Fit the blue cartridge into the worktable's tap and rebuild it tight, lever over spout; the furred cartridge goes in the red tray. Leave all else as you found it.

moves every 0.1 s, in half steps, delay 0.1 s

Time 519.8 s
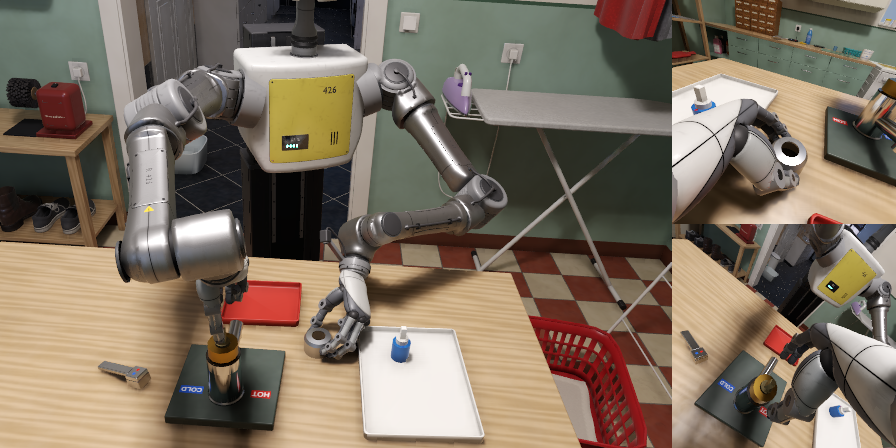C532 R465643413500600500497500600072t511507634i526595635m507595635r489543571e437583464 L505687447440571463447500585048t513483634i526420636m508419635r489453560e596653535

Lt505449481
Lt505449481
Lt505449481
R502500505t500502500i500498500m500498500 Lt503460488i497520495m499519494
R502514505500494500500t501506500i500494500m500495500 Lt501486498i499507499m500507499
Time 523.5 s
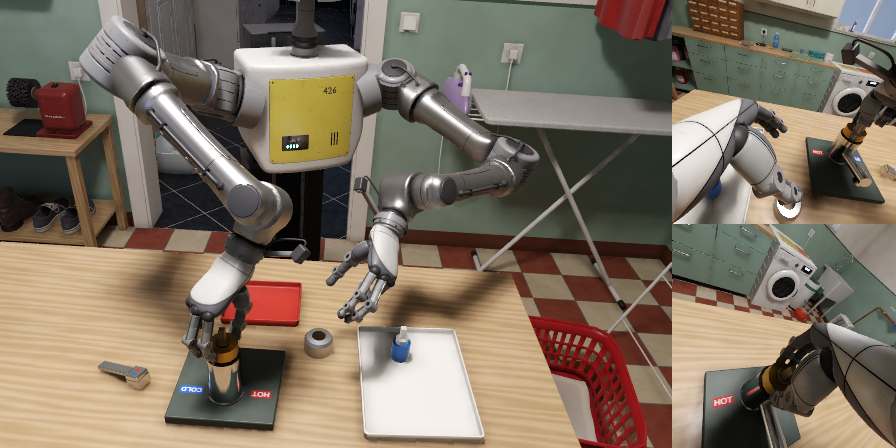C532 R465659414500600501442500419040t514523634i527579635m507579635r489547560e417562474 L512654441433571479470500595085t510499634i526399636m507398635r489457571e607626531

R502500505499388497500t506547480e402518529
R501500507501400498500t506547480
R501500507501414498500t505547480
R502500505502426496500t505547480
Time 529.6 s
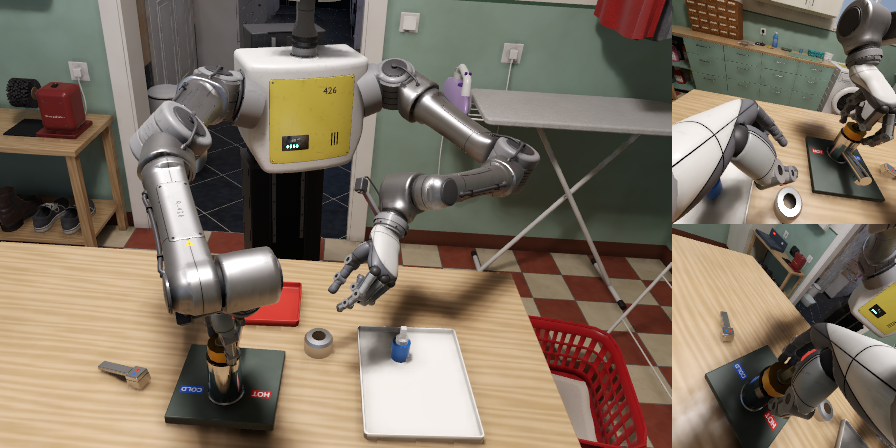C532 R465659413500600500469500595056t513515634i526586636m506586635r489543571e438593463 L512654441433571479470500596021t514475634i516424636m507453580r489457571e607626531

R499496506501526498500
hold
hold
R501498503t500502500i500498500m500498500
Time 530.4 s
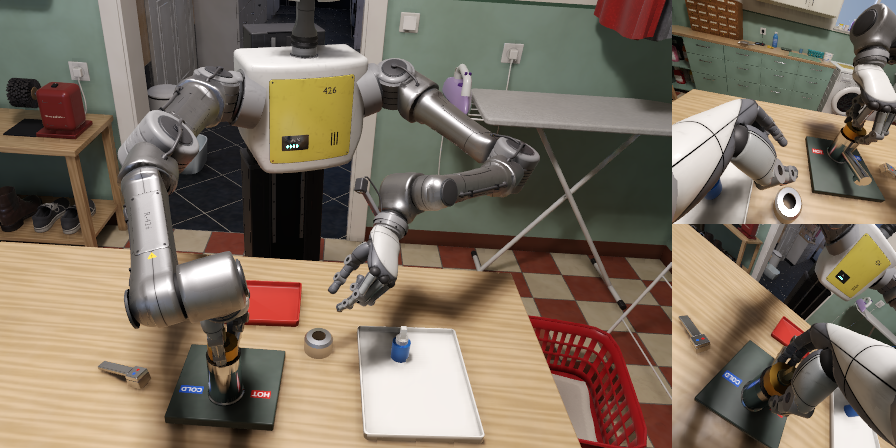C532 R465659413500600500497500600048t513518634i526582636m506582635r489543571e433596462 L512654441433571479471500596021t514475634i516424636m507453580r489457571e607626531

R502498505500436500500m501500500e546482502
R502498505500408500500t500508499i499495499m500496499
R502496505499392502500t502527493i498486497m500487496r500501497
R502496505499386502500t505544484i498477493m499478492r500500497
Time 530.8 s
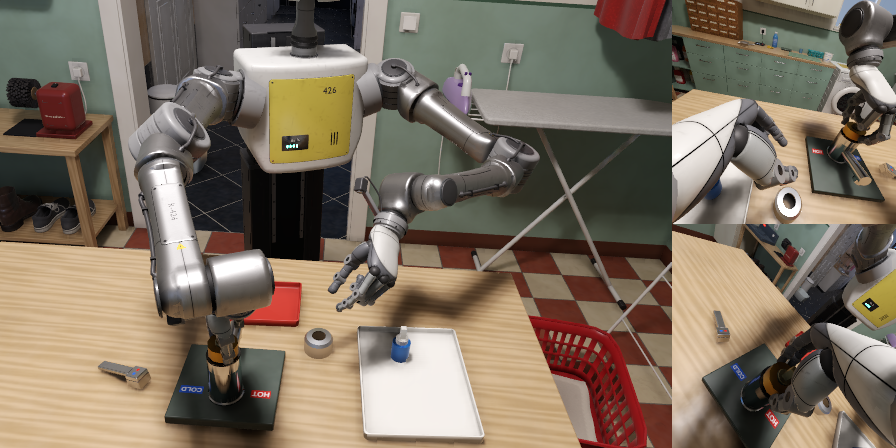C532 R465659413501600500457500590045t514520634i526580636m507581635r489543571e439591463 L512654441432571479471500596021t514475634i516424636m507453580r489457571e607626531

R499496506500384500500t505546482i498476493m499478492r500500497
R499496506500384500500t505543484i497476493r500500497
R499494506500384500500t504538487i497479495m500481494r500500497
R499496506500384500500t503531491i497483497m500485496r500500497
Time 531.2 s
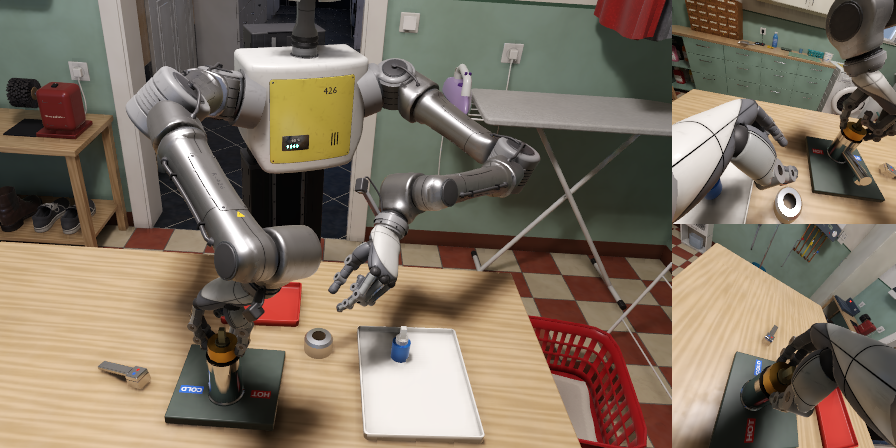C532 R465659413500600500405500530040t514522634i527579635m506579635r489544567e437577466 L512654441432571479471500596021t514475634i516424636m507453580r489457571e607626531

R499496506500384500500t502523494i498487497m501489497r500501497e450446523
R499496506500384500500t501516497i498491498m500493498r500501497
R499496506500384500500t500512498i499493499m500494499r500501497
R499496506498384499500t500509499i499494499m500496499
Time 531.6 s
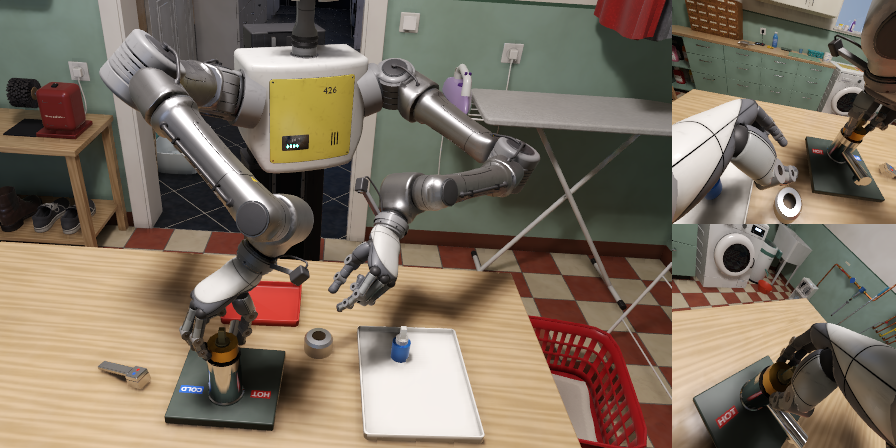C532 R465659413500600501413500450042t514521634i526579635m507579635r489545563e426565471 L512654441432571479471500596021t514475634i516424636m507453580r489457571e607626531

R499496506499384497500t500507499i499495499m500497499r500501498e404490530
R499498506501382498500t500510499i498493499m500495499r500502499
R499498506501386498500t501515497i498490498m500492498
R499498506501398498500t501522495i498486497m500487496
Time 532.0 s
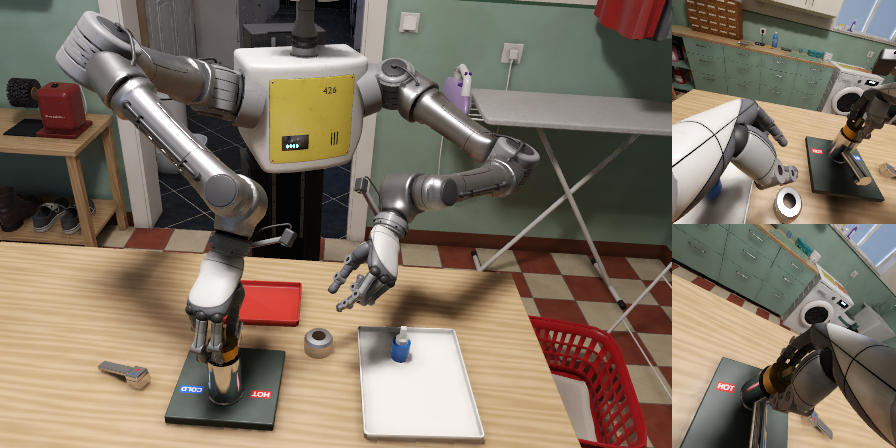C532 R465659414499600500479500402043t514521634i526580636m506581635r489546561e407562477 L512654442432571479471500596021t514475634i516424636m507453580r489457571e607626531

R499498506502412496500t501523494i498485497e433532520
R499498506500426496500t501522495
R499496506499454497500t501521495
R500496504499482497500t501521495
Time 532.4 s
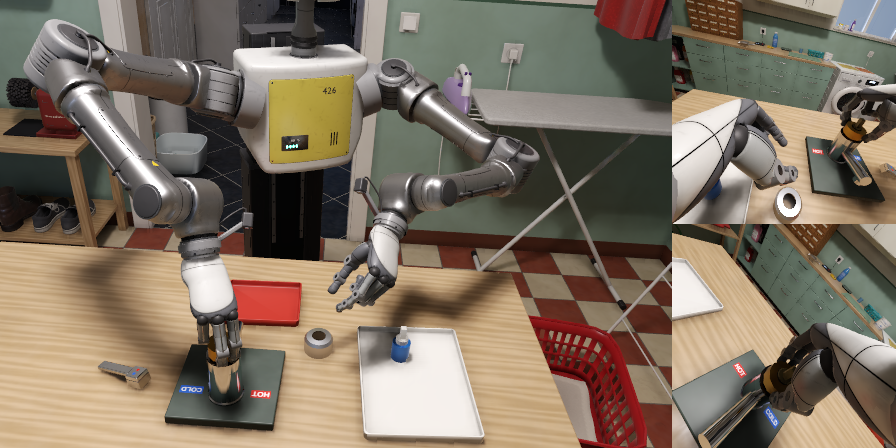C532 R465659414499600500542501409042t514523634i526580636m506580635r489547560e392567482 L512655441433571479470500596021t514475634i516424636m507453580r489457571e607626531

R500498504t501520495
Rt501520495i498486497
Rt500515497i499490498m500491498
Rt500505499i500496499m500497499
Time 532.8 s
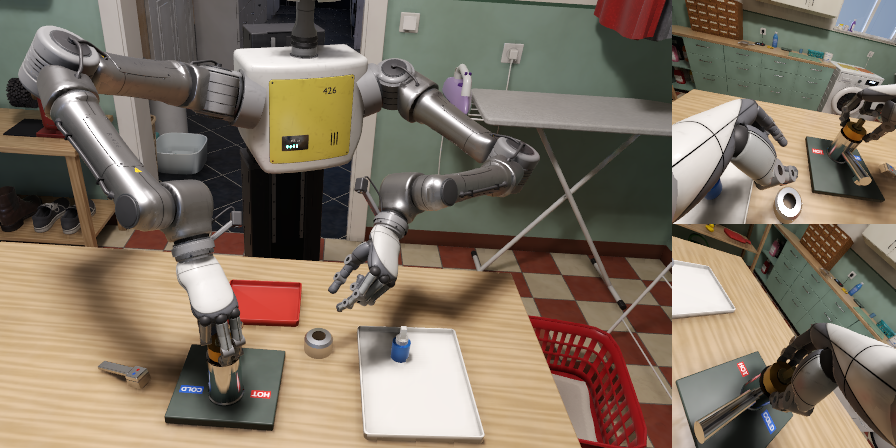C532 R465659414500600500549500413042t514522634i526580636m506580635r489547560e390569482 L512654441432571479471500596021t514475634i516424636m507453580r489457571e607626531

R499496506500504500500t500499500i500501500m500501500
R499498506500510500500
R500498504500518500500t500499500i499500500
R502498505502536501500t500499500i499500500m500500499
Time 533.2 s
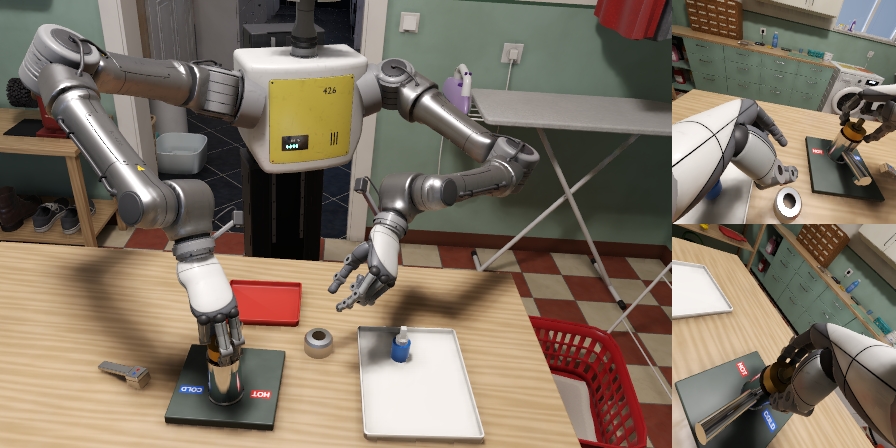C532 R465659414500600500545500411046t514521634i527583636m506583636r489547560e390569482 L512654441433571479471500596021t514475634i516424636m507453580r489457571e607626531

R502498505502558501500t499497500i499502500m500502500
R501498503500586500500t499494500i499504500m500505500r500499503e577466477
R502496501499606502500r500499506
R504494500499614502500m501502500r500499506
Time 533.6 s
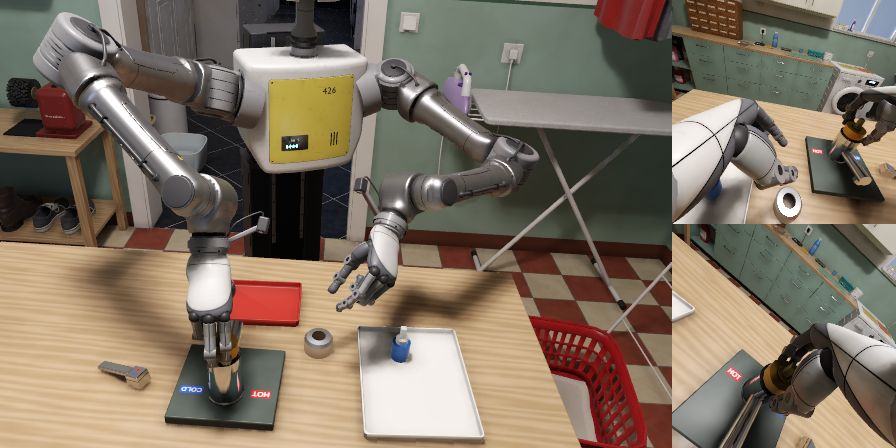C532 R465659414501600501500501400053t513517634i526586636m506587635r489546562e399563480 L512654441433571479471500596021t514475634i516424636m507453580r489457571e607626531

R505496503499616502500i500500499m501499500r500499506e615498461
R504498502498618504500i500499500r500498504
R504496502500618504500m500499500r500498504
R503498504501618503500
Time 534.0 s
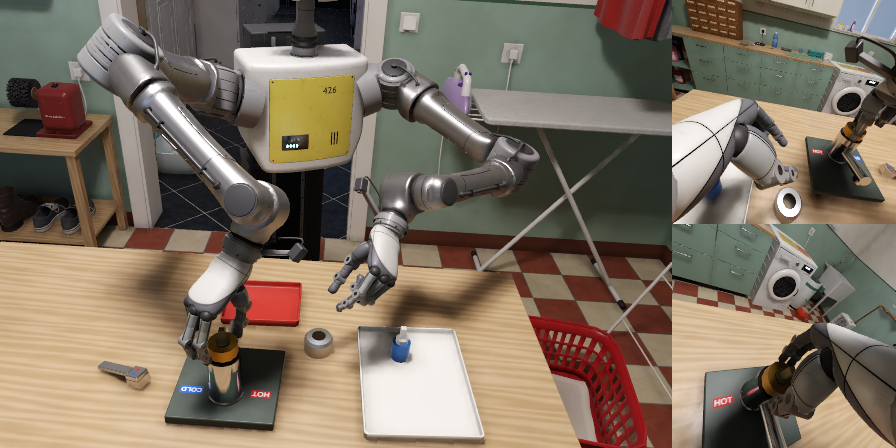C532 R465659414501600500426500433055t513515634i525587635m507587635r489544569e419561473 L512654441432571479471500596021t514475634i516424636m507453580r489457571e607626531

R503498504500616500500
R501498503500616500500
R501498503502616501500
R501500503502616501500e553578476
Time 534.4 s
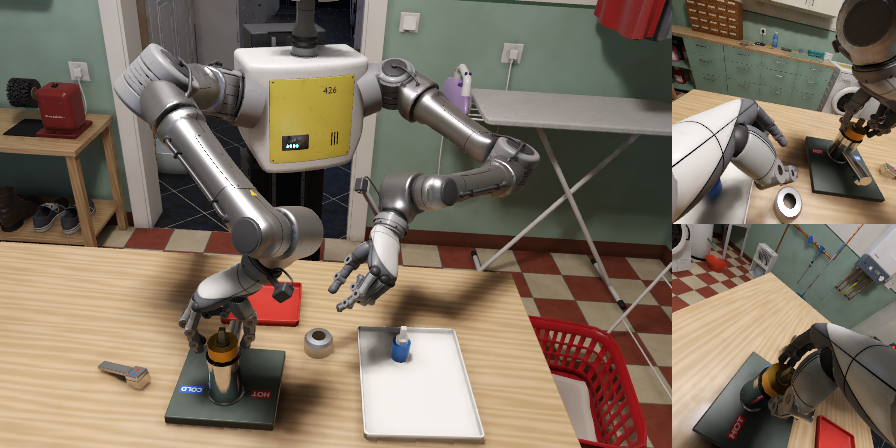C532 R465658414500600499400500509055t513515634i525586636m507587635r489543571e434571468 L512654441433571479470500596021t514475634i516424636m507453580r489457571e607626531

R501500503500616500500
R501498503500616500500
R500498504501616498500
R498500504501616498500
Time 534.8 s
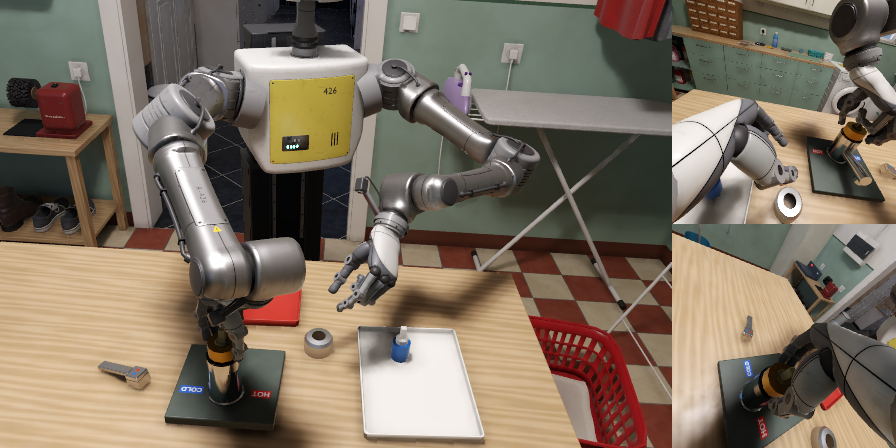C532 R465658413499600500440500580055t513515634i525586636m507587635r489543571e440585464 L512654441433571479470500596021t514475634i516424636m507453580r489457571e607626531

R498500504500608500500
R498500504500570500500
R498498504501528498500
R502496505499506497500
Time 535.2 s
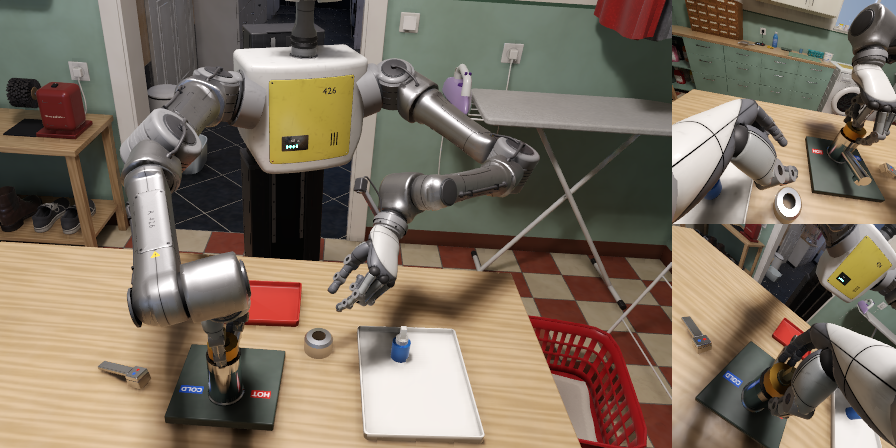C532 R465659413499600500497500600055t513515634i525586636m507587635r489543571e435595462 L512654441433571479470500596021t514475634i516424636m507453580r489457571e607626531

hold
R500498504
Rt500502500i500498500m500498500
Rt501505500i500495500m500495500
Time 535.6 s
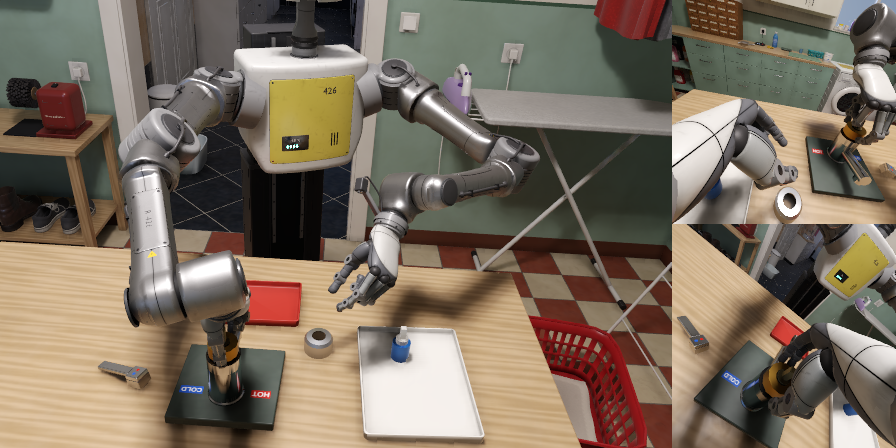C532 R465659413500600500498500600055t513515634i525586636m507587635r489543571e434595462 L512654441432571479471500596021t514475634i516424636m507453580r489457571e607626531

R499498506500498500500i500495500m500495500
R499498506500496500500t501504500i500494500m500495500
R500496504500490500500t501504500m500496500
R502496505500466500500t500508499i500495499m500496499
